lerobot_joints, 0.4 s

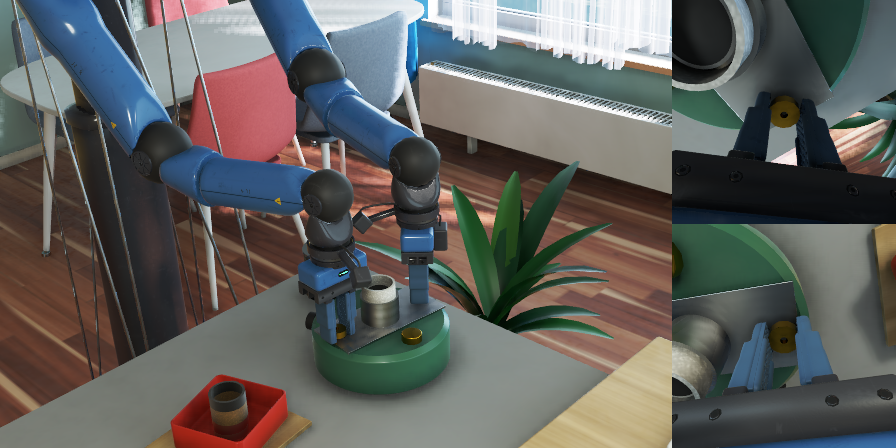R joints -10 34 62 0 -96 -164, 623 -122 89, 0 0 -100, -11 -99 0, 25. L joints -17 43 44 0 -88 57, 646 41 90, 0 0 -100, -64 77 0, 27. Torso joints 757. Base. Camera 1571 -999 912, -65 61 -45, 71 70 -7
{"right_j1.pos": -9.8, "right_j2.pos": 33.5, "right_j3.pos": 62.0, "right_j4.pos": 0.0, "right_j5.pos": -95.6, "right_j6.pos": -163.7, "right_grip.pos": 27, "left_j1.pos": -17.2, "left_j2.pos": 43.5, "left_j3.pos": 44.4, "left_j4.pos": 0.0, "left_j5.pos": -87.9, "left_j6.pos": 56.9, "left_grip.pos": 29, "t1.pos": 756.5, "forward.pos": 0.0, "left.pos": 0.0, "turn_left.pos": 0.0}

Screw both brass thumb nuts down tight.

{"right_j1.pos": -9.9, "right_j2.pos": 33.6, "right_j3.pos": 61.9, "right_j4.pos": 0.0, "right_j5.pos": -95.6, "right_j6.pos": -126.7, "right_grip.pos": 0, "left_j1.pos": -17.2, "left_j2.pos": 43.6, "left_j3.pos": 44.0, "left_j4.pos": -0.1, "left_j5.pos": -87.7, "left_j6.pos": 20.0, "left_grip.pos": 0, "t1.pos": 756.6, "forward.pos": 0.0, "left.pos": 0.0, "turn_left.pos": 0.0}
